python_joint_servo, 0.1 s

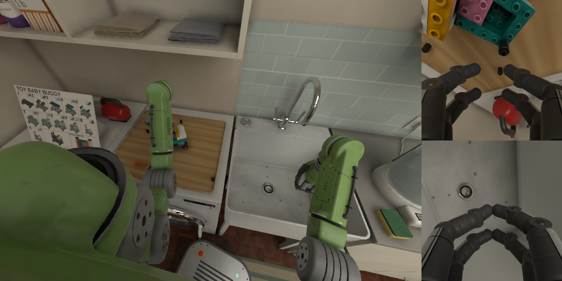R joints 0 -12 79 46 120 149 -68, 510 -181 67, 0 0 -100, -99 -13 0, 0, tips 18 -5 146, 18 8 146, -18 7 146, -18 -6 146. L joints 28 1 57 73 106 142 69, 486 517 143, 15 42 -90, -95 30 -2, 28, tips 18 22 146, 18 -22 147, -18 -22 147, -18 22 147. Torso joints 689. Base. Camera 101 56 683, 58 26 -77, 43 -90 1
right.servo_j([0.001, -0.208, 1.373, 0.809, 2.095, 2.598, -1.191])
right.gripper.move(0.000)
right.move_thumb(0.018, -0.005, 0.146)
right.move_index(0.018, 0.008, 0.146)
right.move_middle(-0.018, 0.007, 0.146)
right.move_ring(-0.018, -0.006, 0.146)
left.servo_j([0.494, 0.019, 0.991, 1.282, 1.842, 2.475, 1.207])
left.gripper.move(0.028)
left.move_thumb(0.018, 0.022, 0.146)
left.move_index(0.018, -0.022, 0.147)
left.move_middle(-0.018, -0.022, 0.147)
left.move_ring(-0.018, 0.022, 0.147)
torso.move(0.689)
base.move(0.000, 0.000, 0.000)

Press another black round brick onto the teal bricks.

right.servo_j([0.000, -0.204, 1.371, 0.808, 2.096, 2.598, -1.190])
right.move_thumb(0.018, -0.003, 0.145)
right.move_index(0.018, 0.004, 0.145)
right.move_middle(-0.018, 0.003, 0.144)
right.move_ring(-0.018, -0.003, 0.144)
left.servo_j([0.463, 0.193, 0.844, 1.204, 1.966, 2.352, 1.252])
left.move_thumb(0.018, 0.022, 0.147)
left.move_index(0.018, -0.021, 0.147)
